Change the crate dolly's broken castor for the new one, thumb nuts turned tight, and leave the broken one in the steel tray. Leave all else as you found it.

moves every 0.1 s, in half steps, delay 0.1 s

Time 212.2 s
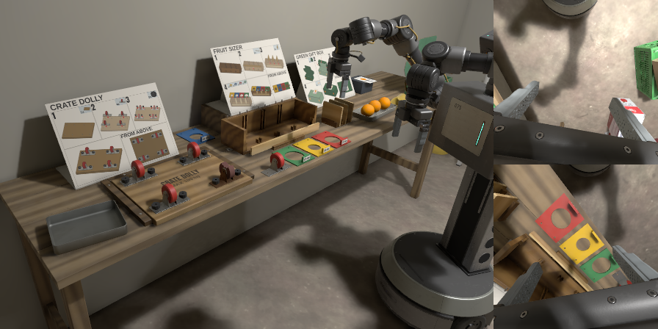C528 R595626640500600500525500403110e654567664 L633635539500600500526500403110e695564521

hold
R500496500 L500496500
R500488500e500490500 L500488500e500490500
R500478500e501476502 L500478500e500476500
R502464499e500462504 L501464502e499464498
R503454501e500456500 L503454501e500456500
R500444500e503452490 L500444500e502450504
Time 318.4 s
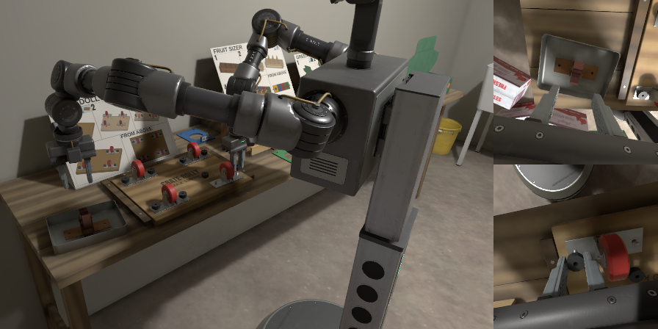C528 R496675561500600500428500431025e518559597 L387646484500600500586500551052e439565454

hold
hold
hold
R500502500
R502506499
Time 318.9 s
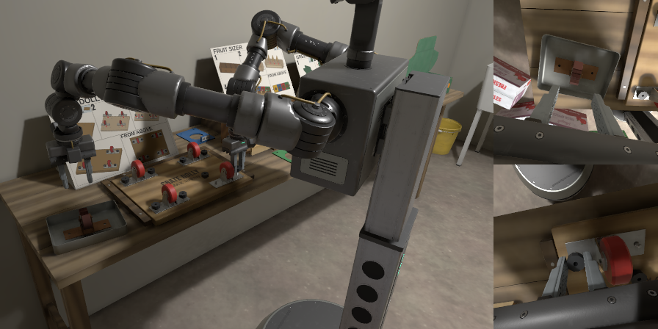C528 R497675561500600500428500431025e518560597 L387646484500600500586500551052e439565454

R501510497
R502512499
R500512500
R500512500
R500510500
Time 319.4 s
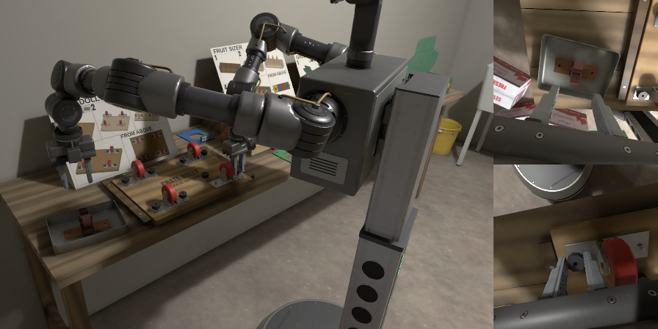C528 R497678560500600500428500431025e517562596 L387646484500600500586500551052e439565454

R500500500
hold
hold
hold
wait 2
R502500499500548500500e506528526
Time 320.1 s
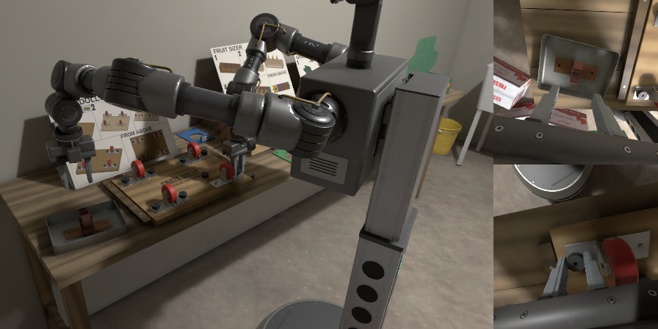C528 R497678560500600500428500431025e517562596 L387646484500600500586500551052e439565454

R502500499500598500500
R502500499500632500500
R502500499498636501500
R500500500500636500500
R500500500500634500500
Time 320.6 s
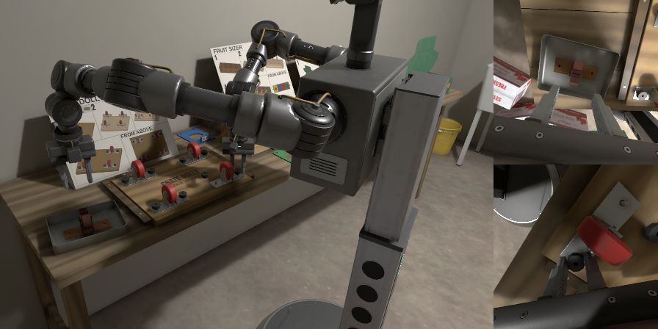C528 R497678560500600500400500507025e519569602 L387646484500600500586500551052e439565454

R500500500500636500500e504524516
R502500499500636500500
R502502499500634500500
R502502499500634500500e505524513
R502500499500634500500
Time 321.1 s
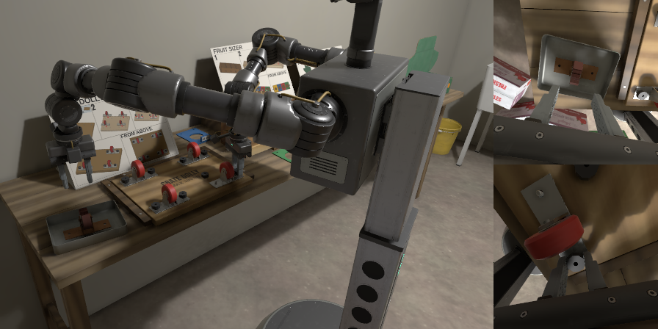C528 R497678560500600500462500592025e520575606 L387646484500600500586500551052e439565454

R502500499500634500500
R502500499500634500500
R502500499500634500500e502510504
R502500499500634500500
R502502499500634500500
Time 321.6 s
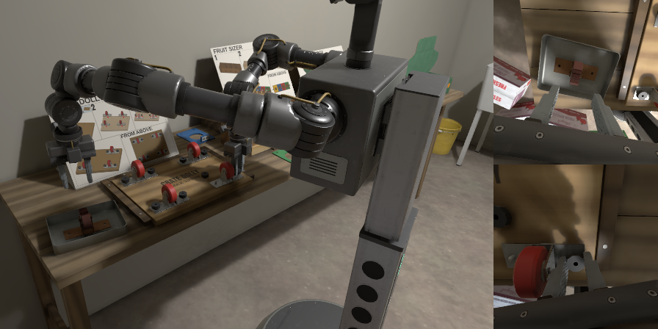C528 R497678561500600500565500576025e521580608 L387646484500600500586500551052e439565454

R502500499500636500500e504524509
R502500499500636500500
R502500499500636500500e501510502
R502500499500636500500e500500500
R502500499500634500500e497488497
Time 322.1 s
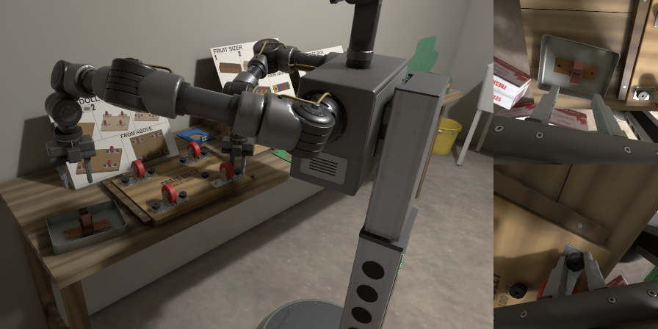C528 R497678561500600500597500475025e522584609 L387646484500600500586500551052e439565454

R500502500500634500500
R500502500500634500500e501510502
R500502500500628500500e501508502
R500500500500590500500e497494499
R500500500500548500510e497488499
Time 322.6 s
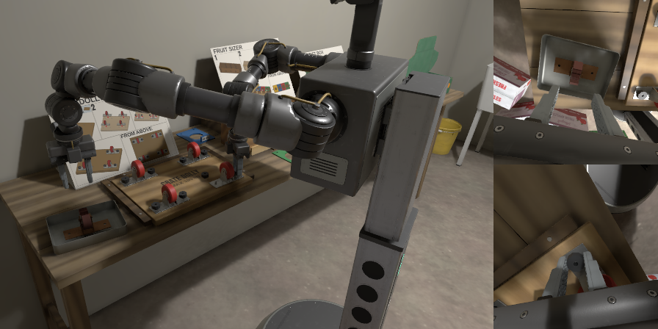C528 R497678560500600500524500403025e522584609 L387646484500600500586500551052e439566454

R500500500500518500506
hold
hold
R500500500500492500500
R502500499500450500500
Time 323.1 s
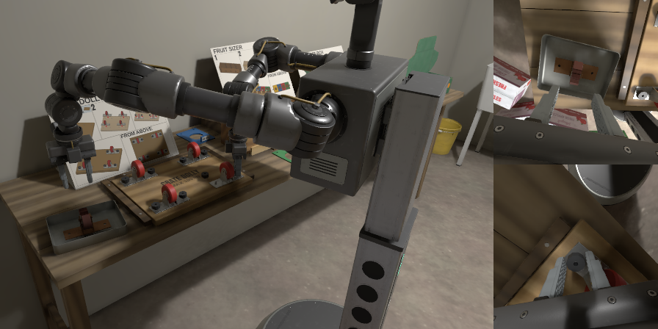C528 R497678561500600500511500401031e521583609 L387646484500600500586500551052e439565454

R502500499500404500500e496480495
R500500500500372500500
R500500500500364500500
R500500500500364500500e495476489
R500498500500362500500
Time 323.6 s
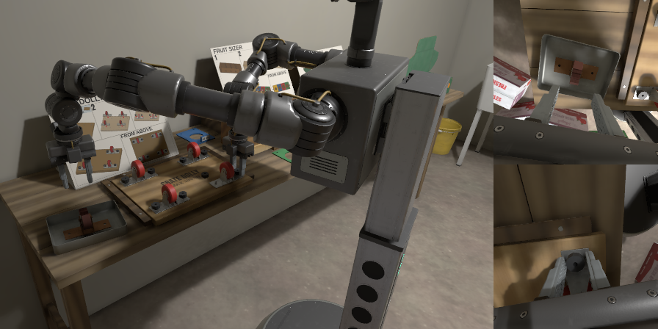C528 R497679560500600500581500442031e520580607 L387646484500600500586500551052e439565454

R500498500500364500500e495470489
R500498500498366501500
R500500500498366501500e495472489
R501502502500364500500
R500500500501362502500
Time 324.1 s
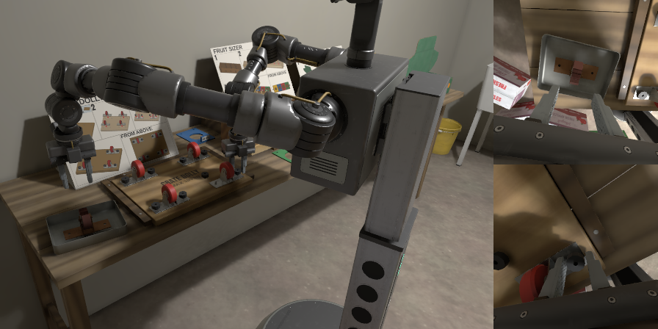C528 R497678560500600500588500548031e519574605 L387646484500600500586500551052e439565454

R502500499500362500500e495474483
R502498499500362500500
R500498500500366500500
R500498500500366500500e499488492
R500500500500364500500
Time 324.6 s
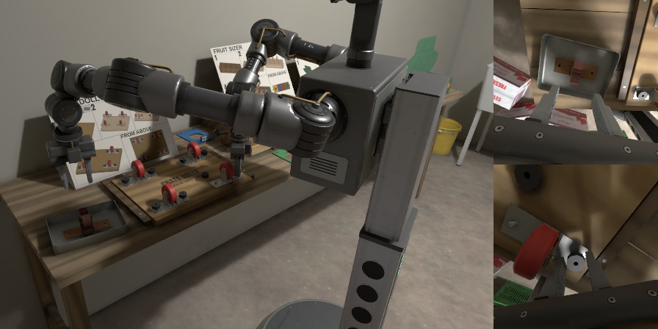C528 R497678560500600500495500600031e518567601 L387646484500600500586500551052e439565454

R501500502500364500500e499496498
R500500500498364501500e502502504
R500500500498364501500
R500500500500364500500e502506504
R500498500500364500500
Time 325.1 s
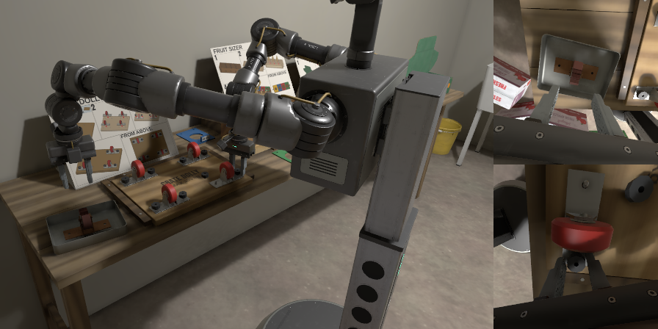C528 R497679560500600500408500539031e518567600 L387646484500600500586500551052e439566454

R500500500500366500500e500500500
R501500502500364500500e499498498
R500500500500372500489
R500500500500414500500
R500500500500462500500
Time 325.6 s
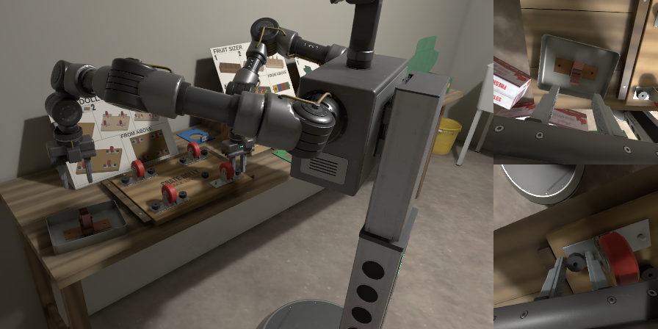C528 R497678560500600500426500433029e518566599 L387646484500600500586500551052e439565454

R502500499500492500500
hold
hold
R502500499500500500494
R502500499500508500500
R502500499500550500500
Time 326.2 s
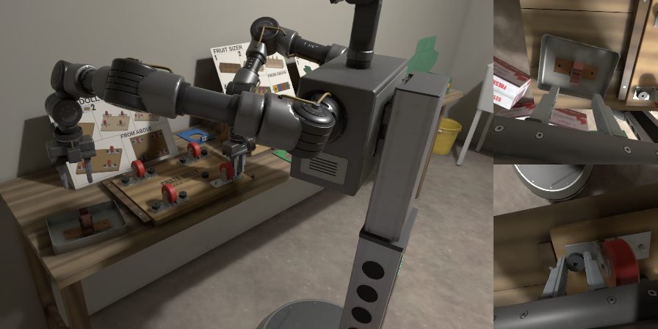C528 R497678560500600500428500430026e518565599 L387646484500600500586500551052e439565454

R502500499500596500500
R502500499500626500500
R502500499500636500500
R502500499500638500500
R502500499500636500500
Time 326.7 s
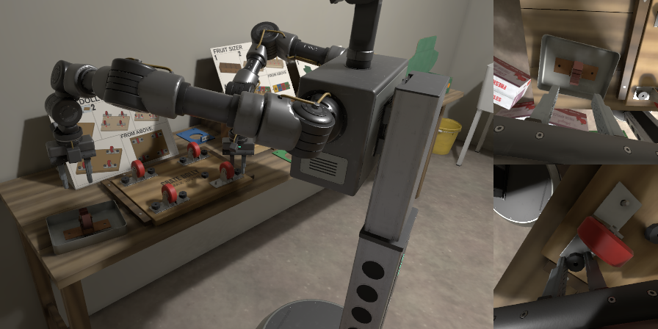C528 R497678560500600500400500507026e519570603 L387646484500600500586500551052e439565454

R502500499500634500500e505522511
R502500499500634500500
R502500499500636500500
R500500500500636500500
R500500500500636500500
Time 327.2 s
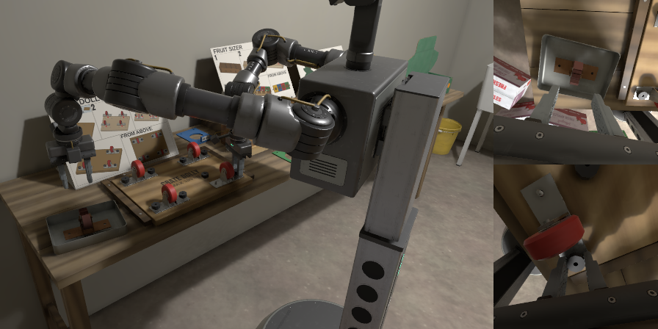C528 R497679560500600500462500593026e520576606 L387646484500600500586500551052e440566454

R502500499500634500500
R502500499500636500500e504522509
R502500499500634500500
R502500499500634500500
R502500499500634500500e502522506
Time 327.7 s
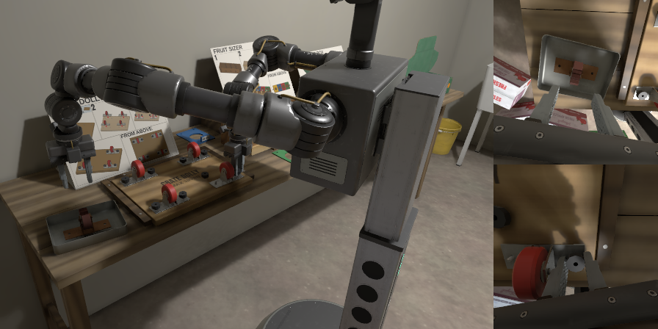C528 R497679560500600500566500575026e521582609 L387646484500600500586500551052e439565454

R502500499500636500500e500500500
R502500499500634500500e497496499
R502500499500634500500
R500500500500634500500e500500500
R500500500500634500500e497496499
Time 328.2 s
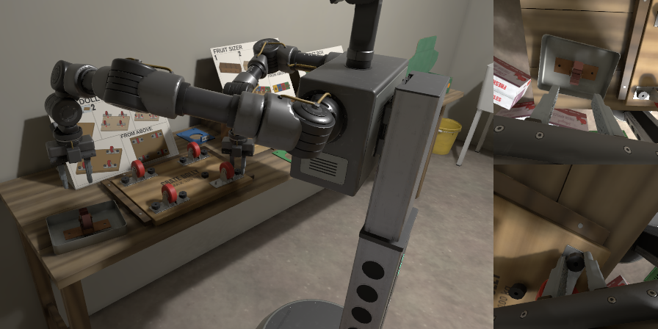C528 R497679560500600500593500464026e522585609 L387646484500600500586500551052e439565454

R502500499500634500500
R502500499500636500500e500494500
R502500499500630500500
R502500499500592500500e497494499
R500500500500550500510
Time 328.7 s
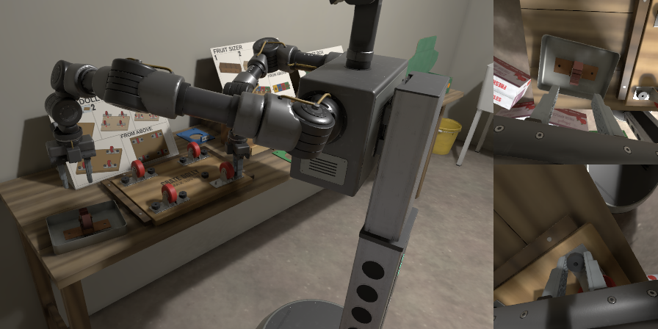C528 R497679560500600500523500403026e521583609 L387646484500600500586500551052e439566454

R500500500500516500505
hold
hold
hold
hold
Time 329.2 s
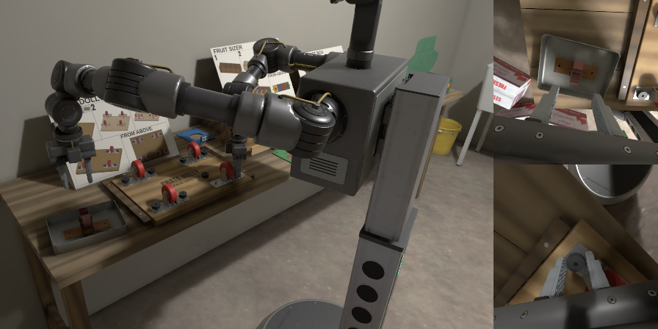C528 R497679560500600500511500401031e521584609 L387646484500600500586500551052e439565454

R502498499500492500500
R502498499500452500500
R500500500500404500500
R500500500500372500500e496476495
R500500500500366500500
R500498500500364500500
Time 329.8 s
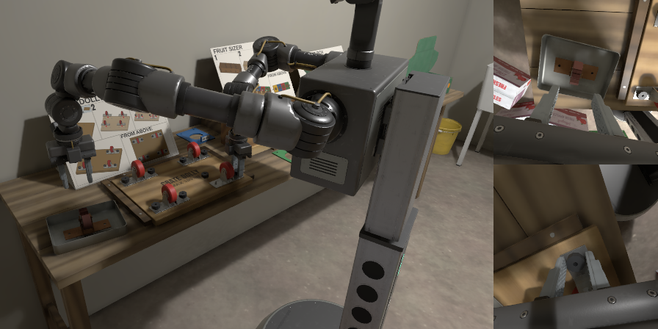C528 R497679560500600500558500418031e521582608 L387646484500600500586500551052e439565454

R500500500500364500500e495476489
R500500500500364500500
R500500500500364500500e495470487
R500498500500364500500
R500498500498366501500
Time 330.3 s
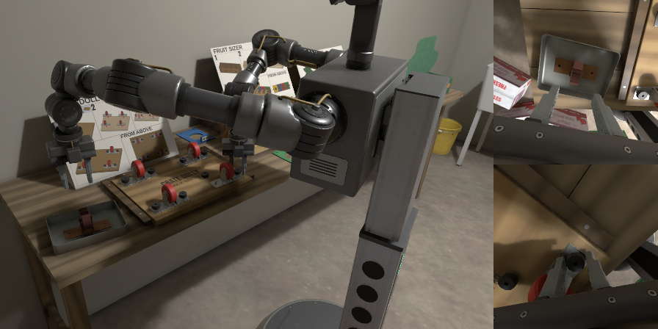C528 R497679560500600500599500517031e520576606 L387646484500600500586500551052e440566454

R502500499500364500500e495474489
R501500502500364500500
R500500500500364500500
R500500500500362500500e495476483
R500500500500362500500
